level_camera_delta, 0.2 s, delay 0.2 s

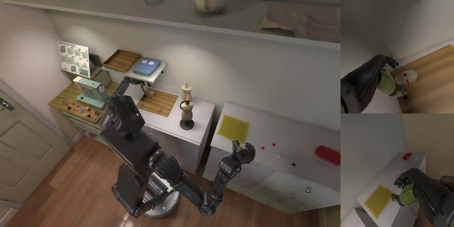R 334 809 380, 14 58 80, 98 1 -17, 27, tips 15 26 124, 21 68 126, 4 68 125, -12 68 121, -28 71 110. L -309 1072 1132, 33 93 -16, -43 0 -90, 76, tips 15 -2 125, 24 -92 126, 6 -92 125, -10 -40 66, -21 -39 60. Base. Camera 1147, -6 80 60, 100 7 0

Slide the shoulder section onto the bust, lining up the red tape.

R500500499500500500501t500500500i500501500m500500500r500500500l500500500 L505502505499506501501t500500500i500500500m500499500r500500499l500500500 B500500500
